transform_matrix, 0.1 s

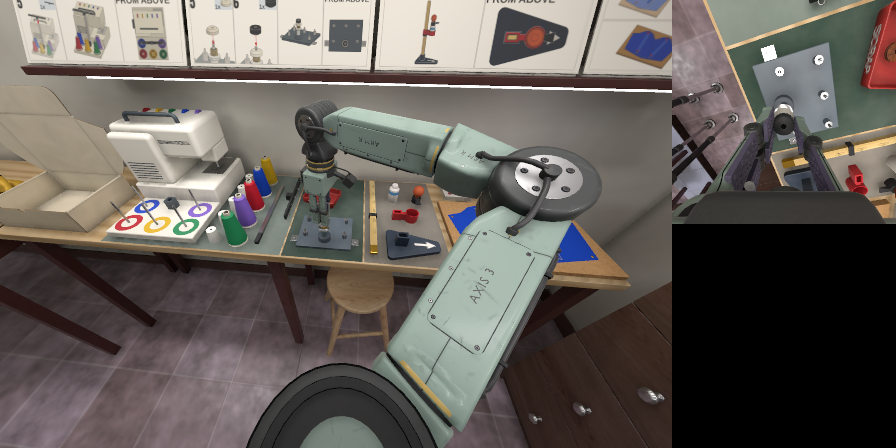R 695 65 107, 0 0 -100, 95 -32 0, 25. Camera 238 5 513, 72 4 -69, 6 -100 0
matrix: 0.319 0.948 0.001 0.695 0.948 -0.319 -0.003 0.065 -0.002 0.001 -1.000 0.107; gripper: 0.025

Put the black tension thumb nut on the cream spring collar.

matrix: 0.319 0.948 0.001 0.696 0.948 -0.319 -0.002 0.065 -0.002 0.002 -1.000 0.105; gripper: 0.040
